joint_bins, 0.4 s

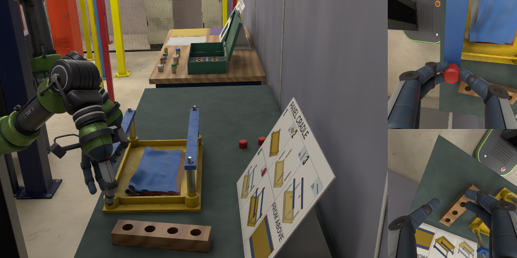R joints 20 -3 130 -21 -92 -153, 421 -386 197, 0 0 -100, -59 81 0, 41, tips 0 -30 145, 12 29 147, -12 29 146. L joints -59 13 104 -31 -96 -130, 368 -157 159, -6 1 -100, 100 2 -6, 16, tips 0 18 144, 12 -14 146, -12 -17 146. Torso joints 717. Base. Camera 671 -1145 668, -7 91 -40, 100 6 -4

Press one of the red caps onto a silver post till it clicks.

128 128 128 128 128 128 85 128 128 128 128 128 128 128 128 128 128 127 126 128 130 129 3 128 128 128 128 128 128 128 128 128 128 128 128 128
